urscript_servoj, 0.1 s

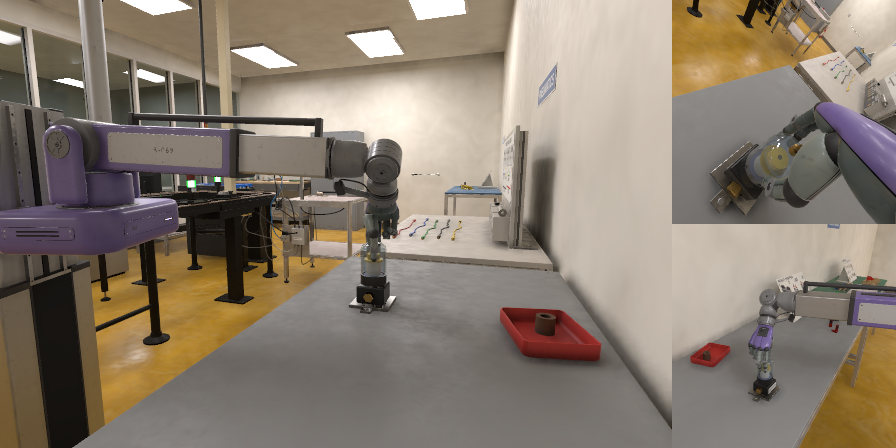R joints 7 87 159 36 -91 -97, 669 29 122, 0 -1 -100, 1 100 -1, 49, tips 15 15 122, 24 80 123, 5 79 123, -8 30 72, -17 31 63. Torso joints 711. Base. Camera 642 -842 312, -7 99 -14, 100 7 -1
servoj([0.1281, 1.5135, 0.159, 0.6317, -1.5954, -1.6958])
rq_move(120)
set_thumb([0.015, 0.015, 0.122])
set_index([0.024, 0.080, 0.123])
set_middle([0.005, 0.079, 0.123])
set_ring([-0.008, 0.030, 0.072])
set_little([-0.017, 0.031, 0.063])
set_torso([0.711])
set_base([0.000, 0.000, 0.0000])

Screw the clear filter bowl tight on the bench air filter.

servoj([0.1325, 1.5049, 0.104, 0.6231, -1.2965, -1.3119])
rq_move(161)
set_thumb([0.019, 0.056, 0.106])
set_index([0.021, 0.056, 0.119])
set_middle([0.005, 0.056, 0.116])
set_ring([-0.008, 0.029, 0.068])
set_little([-0.016, 0.030, 0.059])
set_base([0.000, 0.000, -0.0001])
